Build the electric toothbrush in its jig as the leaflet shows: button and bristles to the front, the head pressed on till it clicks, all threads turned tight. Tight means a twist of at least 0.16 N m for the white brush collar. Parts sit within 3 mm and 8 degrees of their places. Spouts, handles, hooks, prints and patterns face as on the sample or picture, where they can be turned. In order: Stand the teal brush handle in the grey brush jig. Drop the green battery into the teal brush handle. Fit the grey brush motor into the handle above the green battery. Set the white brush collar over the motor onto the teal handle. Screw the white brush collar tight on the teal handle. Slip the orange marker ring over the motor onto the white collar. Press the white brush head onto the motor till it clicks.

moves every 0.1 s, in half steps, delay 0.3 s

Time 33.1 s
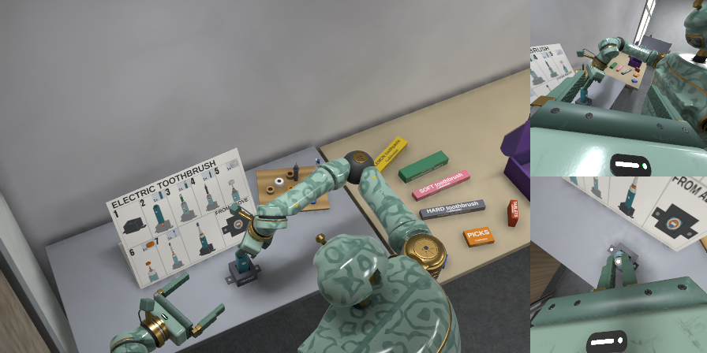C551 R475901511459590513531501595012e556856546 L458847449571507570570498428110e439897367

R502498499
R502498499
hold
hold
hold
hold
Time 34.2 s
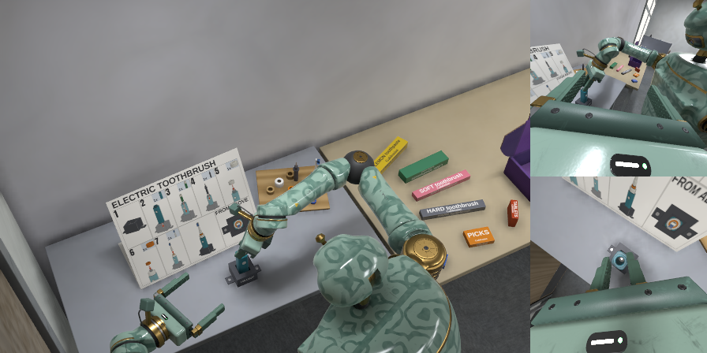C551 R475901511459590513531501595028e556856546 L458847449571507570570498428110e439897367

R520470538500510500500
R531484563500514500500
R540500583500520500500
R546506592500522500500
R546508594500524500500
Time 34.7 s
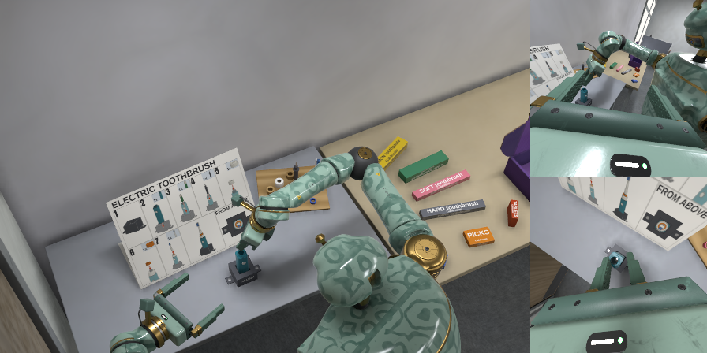C551 R477894516459590514535501594028e559852547 L458847449571507570570498428110e439897367

R547508596500524500500
R548508598502524499500
R548506598502524499500
R547506596500524500506
R547506596500524500500
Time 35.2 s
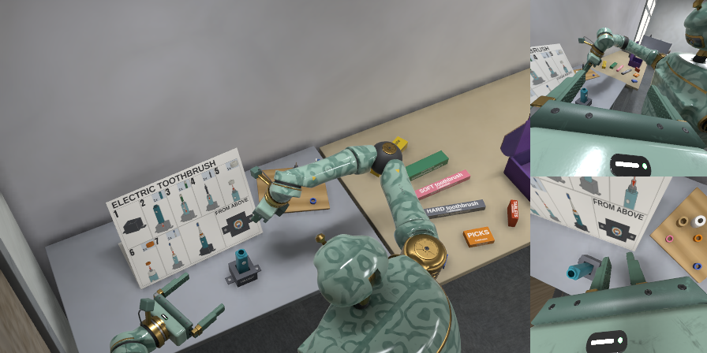C551 R489896540463590522553501585028e577854552 L458847449571507570570498428110e439897367

R547506596502524499500
R549506595502524499500
R549506595502524499500
R547506596502524499500
R546508592502522499500
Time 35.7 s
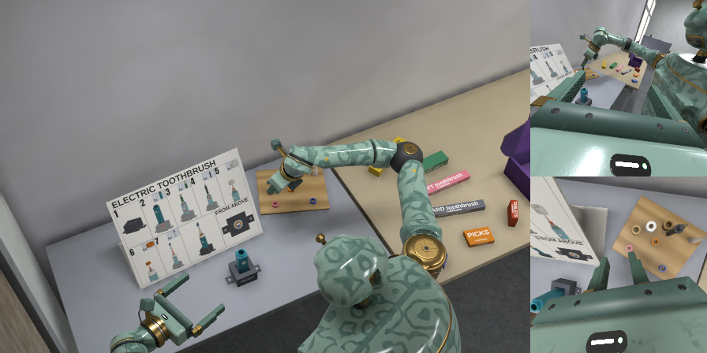C551 R502898566469590530570501571034e591856553 L458847449571507570570498428110e439897367

R542514583500520500500
R535518568501518502500
R522522543503512501500
R511524519
R504516505
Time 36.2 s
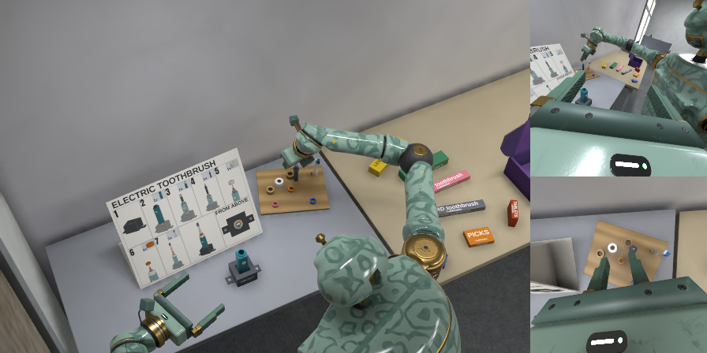C551 R515901593477590536585501553034e597859552 L458847449571507570570498429110e439897367

hold
hold
R499498498
hold
hold
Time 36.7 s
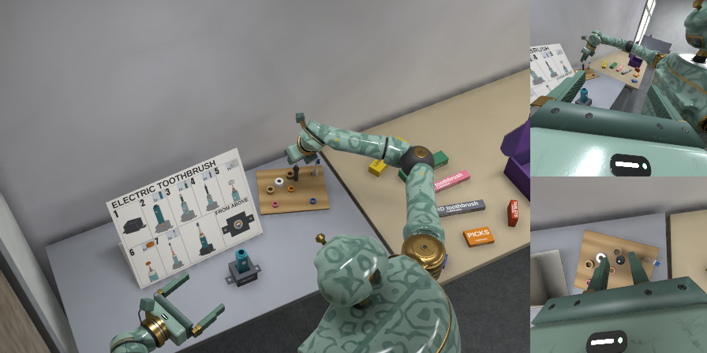C551 R518905597478590538586500550034e598860552 L458847449571507570570498428110e439897367

R499510498
R499520498
R500532500
R500536500e498508501
R500530500
R502520499
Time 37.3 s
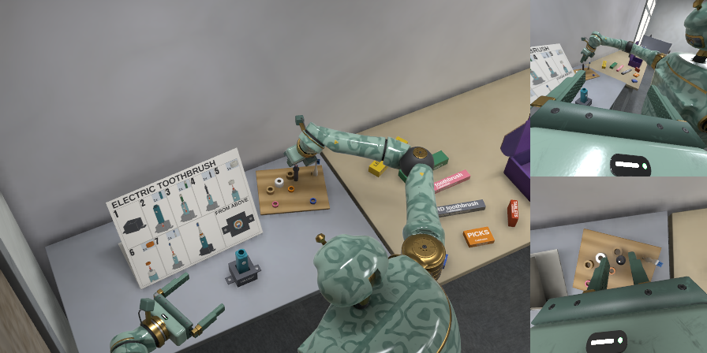C551 R517910597478590538586500550034e598862552 L458847449571507570570498428110e439897367

R502510499
hold
hold
R499498498500500500466
hold
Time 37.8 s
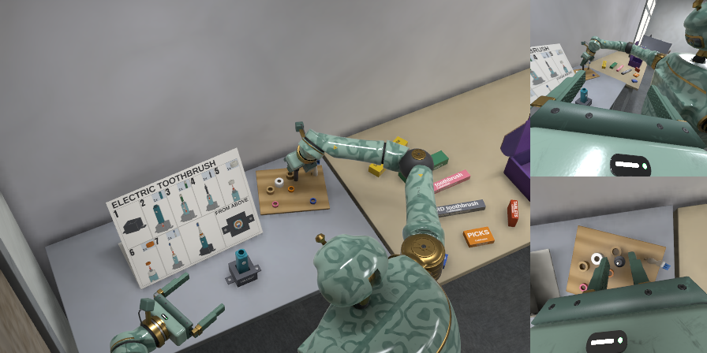C551 R518915597478590538587500550034e598863552 L458847449571507570570498428110e439897367

hold
R502498499
hold
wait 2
R500484500
R500468500
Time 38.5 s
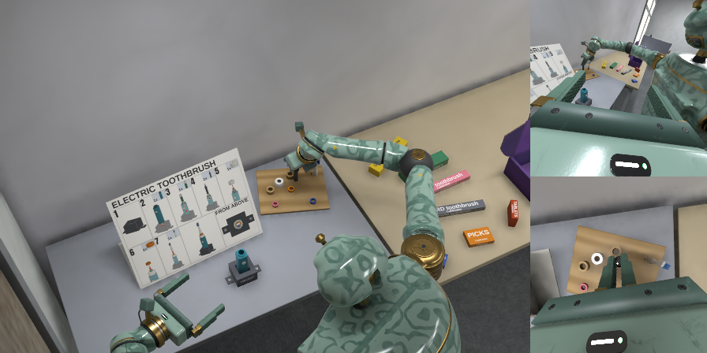C551 R517915597478590538587500550010e598863552 L458847449571507570570498428110e439897367

R498452494
R495446487500498500500
R486452467499492498500
R474462445499486498500
R463470426500482500500
